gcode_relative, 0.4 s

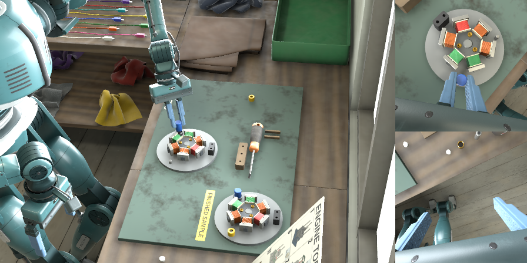R 360 -329 207, 0 0 -100, 0 -100 0, 110. L 394 228 64, 29 -31 -90, -74 -68 -1, 17. Base. Camera 1041 -1035 1301, -31 67 -67, 92 38 -5

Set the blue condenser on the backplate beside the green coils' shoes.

T2 G91 G1 X-0.6 Y0.3 Z-3.5 A0.1 B0.5 C0.0 S0.0
